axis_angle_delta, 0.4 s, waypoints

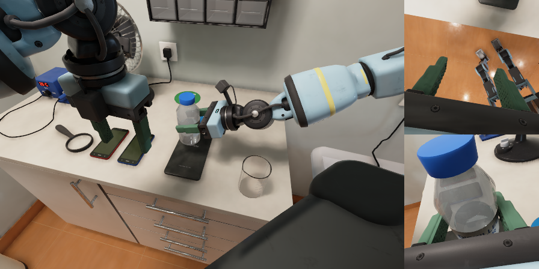R 554 -222 122, 72 61 -33, 65 -76 0, 62. L 437 -48 233, 0 1 -100, -75 -66 -1, 70. Camera 160 -43 472, 63 -37 -69, -51 -86 0

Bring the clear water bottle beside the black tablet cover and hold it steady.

right position: -6.4 8.5 -0.9; rotation: 0.03 0.01 1.00 17.1; gripper: 5.5
left position: 0.0 -2.3 -0.7; rotation: -0.20 0.16 -0.97 2.0
